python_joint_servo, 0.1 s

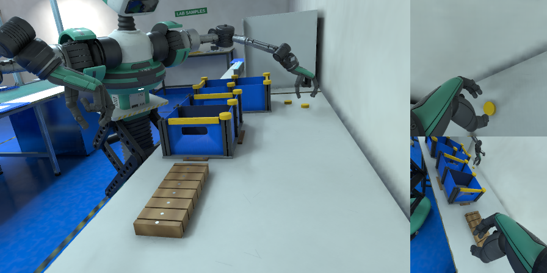R joints 109 87 -89 96 123 -81 -57, 446 -386 1008, -1 -1 -100, 38 92 -1, 21, tips 15 28 125, 24 64 126, 7 65 125, -10 40 66, -21 39 60. L joints 117 82 -123 90 57 -56 69, 526 561 858, 0 1 -100, -70 -72 0, 46, tips 15 -16 124, 24 -77 125, 6 -77 126, -10 -40 66, -21 -39 60. Torso joints 216. Base. Camera 1079 -660 1184, -66 66 -35, 73 68 -10
right.servo_j([1.904, 1.520, -1.547, 1.683, 2.139, -1.417, -0.997])
right.gripper.move(0.021)
right.move_thumb(0.015, 0.028, 0.125)
right.move_index(0.024, 0.064, 0.126)
right.move_middle(0.007, 0.065, 0.125)
right.move_ring(-0.010, 0.040, 0.066)
right.move_little(-0.021, 0.039, 0.060)
left.servo_j([2.042, 1.427, -2.142, 1.574, 0.991, -0.985, 1.197])
left.gripper.move(0.046)
left.move_thumb(0.015, -0.016, 0.124)
left.move_index(0.024, -0.077, 0.125)
left.move_middle(0.006, -0.077, 0.126)
left.move_ring(-0.010, -0.040, 0.066)
left.move_little(-0.021, -0.039, 0.060)
torso.move(0.216)
base.move(0.000, 0.000, 0.000)

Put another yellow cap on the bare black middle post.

right.gripper.move(0.022)
right.move_middle(0.007, 0.064, 0.125)
left.servo_j([2.031, 1.423, -2.146, 1.573, 0.984, -0.974, 1.210])
left.gripper.move(0.045)
left.move_thumb(0.015, -0.018, 0.124)
left.move_middle(0.006, -0.076, 0.125)
left.move_ring(-0.010, -0.040, 0.065)
left.move_little(-0.021, -0.040, 0.059)
